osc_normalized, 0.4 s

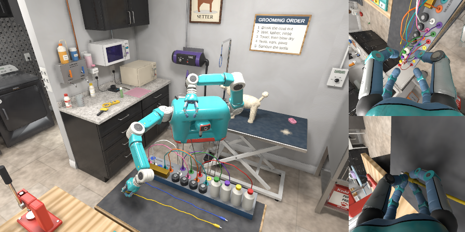R 501 -538 947, -24 -62 -75, 85 24 -47, 8, tips 0 -6 122, 16 0 122, 0 15 122, -6 0 123. L 333 -128 1339, 59 -12 -80, -69 -58 -43, 44, tips 0 29 123, 29 0 123, 0 -29 123, -29 0 123. Base. Camera 1381 -332 1923, -87 9 -48, 11 99 -1

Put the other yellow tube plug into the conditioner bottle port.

[0.042, 0.026, 0.031, -0.005, -0.018, 0.015, 1.00, 0.000, 0.000, 0.000, 0.000, 0.000, 0.000, 0.000, 0.000, 0.000, 0.000, 0.000, 0.000, 0.000, 0.000, 0.000, 0.000, 0.000, 0.000, 0.29, 0.000, 0.000, 0.000, 0.000, 0.000, 0.000, 0.000, 0.000, 0.000, 0.000, 0.000, 0.000, 0.000, 0.000, 0.000]
